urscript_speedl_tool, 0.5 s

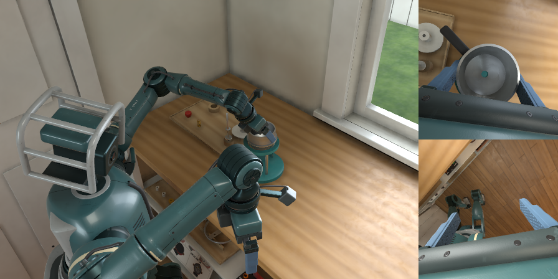R 17 687 516, 0 100 0, 21 0 -98, 110. L 120 911 1150, 42 85 31, 60 0 -80, 93. Base. Camera 1079, -5 63 78, 100 7 0

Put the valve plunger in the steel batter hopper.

speedl(in_tool([0.000, 0.000, 0.000, 0.00, 0.00, 0.00]), a=5) # right
rq_move(0) # right
speedl(in_tool([-0.015, 0.001, 0.026, 0.00, 0.00, -0.02]), a=5) # left
rq_move(0) # left
set_base([0.000, 0.000, 0.000])
